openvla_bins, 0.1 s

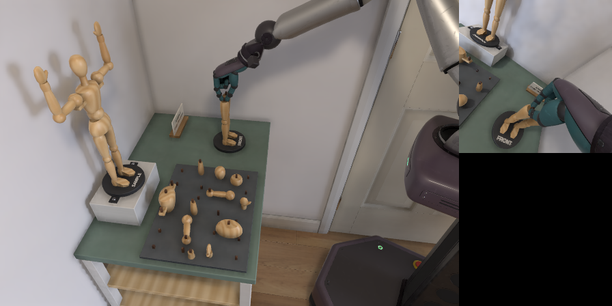R -16 -179 999, -5 75 66, -98 -15 9, 0, tips 15 39 124, 16 56 125, 6 44 66, -9 41 59, -21 40 54. Camera 745, -1 -74 -67

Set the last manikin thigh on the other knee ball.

128 129 128 128 129 129 0 128 126 129 127 130 129 128 128 128 129 128 128 128 128 128
